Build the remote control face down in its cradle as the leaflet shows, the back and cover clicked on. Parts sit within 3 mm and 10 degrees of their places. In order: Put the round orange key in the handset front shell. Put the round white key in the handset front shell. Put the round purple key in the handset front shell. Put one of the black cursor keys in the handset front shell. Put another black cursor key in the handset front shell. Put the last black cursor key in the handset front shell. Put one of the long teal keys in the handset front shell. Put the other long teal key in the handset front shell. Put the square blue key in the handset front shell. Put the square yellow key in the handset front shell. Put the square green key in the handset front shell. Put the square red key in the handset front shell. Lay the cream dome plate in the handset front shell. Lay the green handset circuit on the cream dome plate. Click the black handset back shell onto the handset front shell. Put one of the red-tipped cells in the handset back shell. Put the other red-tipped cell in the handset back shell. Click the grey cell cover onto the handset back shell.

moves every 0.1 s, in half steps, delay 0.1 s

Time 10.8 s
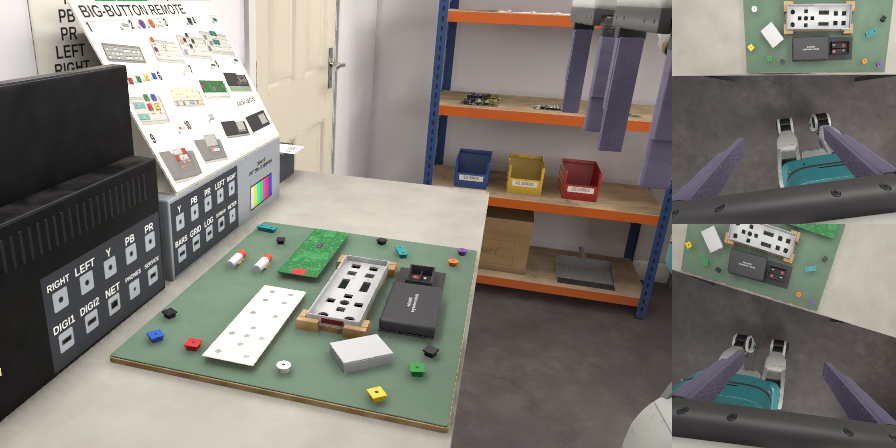C520 R586532461500600500514500599128e615468530 L573530396500600501514499599128e571475321

hold
B505500498
B516500494
B531500489
B544499484
B553499481
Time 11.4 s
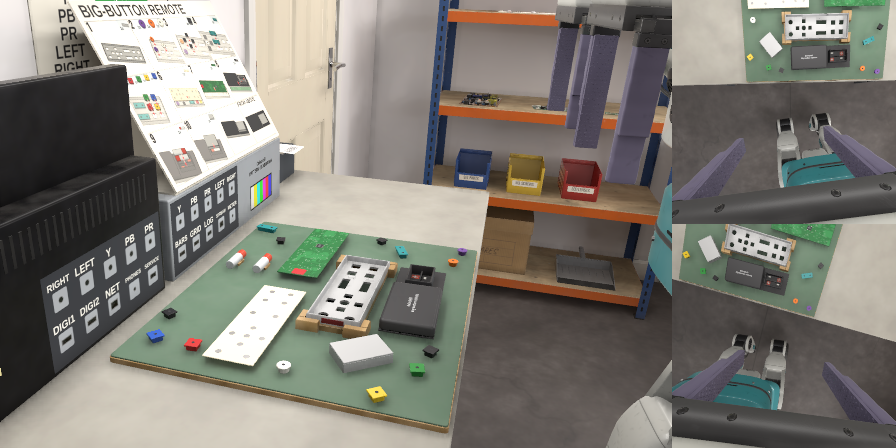C520 R576532464500600500517500599128e607468533 L561530400500600501517499599128e557475325

B556499480
B554499481
B547499483
B535500487
B520500492
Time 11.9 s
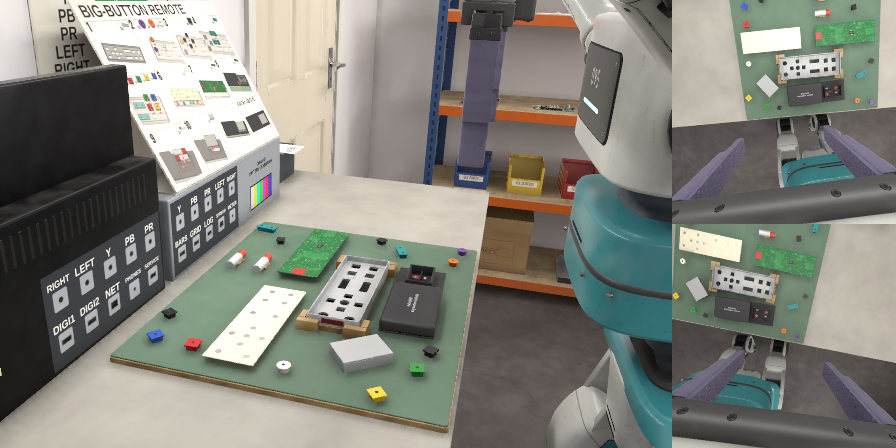C520 R554532473500600500523500597128e591468539 L535531410500600501523499597128e528475335

hold
hold
hold
hold
hold
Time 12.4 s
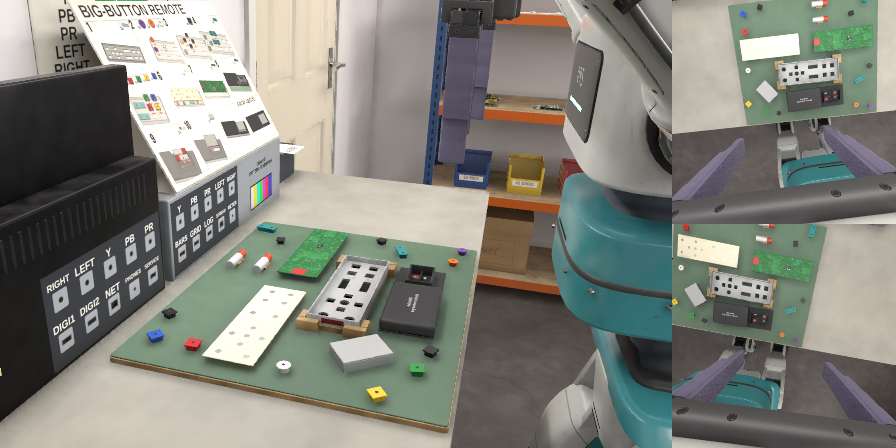C520 R552532474500600500524500597128e588468540 L532530411500600501524499597128e522475337

hold
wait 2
R499500503
R498500507501504502500
R497500514501508502500
R494498519501510502500e522498507
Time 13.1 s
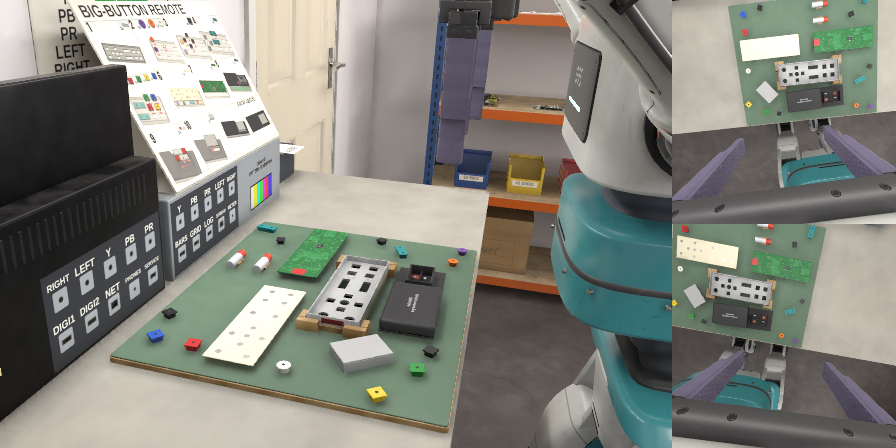C520 R552532475499600500525500597128e588469541 L532530411500600501524499597128e522475337

R493498526501512504500e528496507
R492498531502514506500e531498510
R492498537500516506500e536502512
R492498541499520504500e542504515
R493498545499522504500e546506515
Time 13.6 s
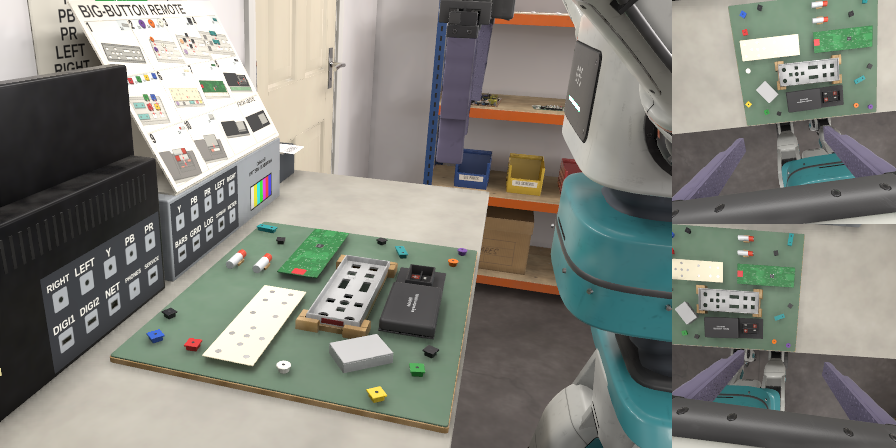C520 R550531483496600501537501593128e596469543 L532530411500600501524499597128e522475337

R494498549498522507500e549512516
R498500552496524508500e554516519
R500502553496526506500e554520519
R500504553494526506500e554526519
R501508551492524507500e554534519
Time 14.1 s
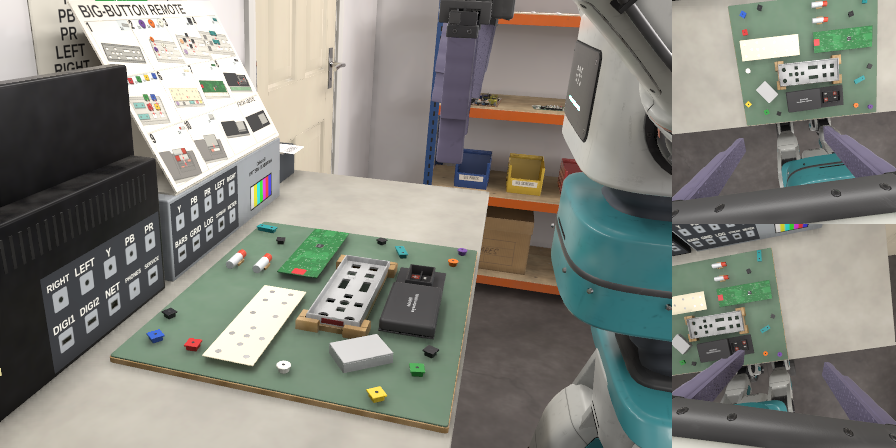C520 R549531496490600499557506582128e610473548 L532530411500600501524499597128e522475337

R504512547489524506500e552540519
R506516540489524504500e547542519
R506518534487522505500e543548518
R506524528484518504500e537558520
R503528520482516504500e528562518
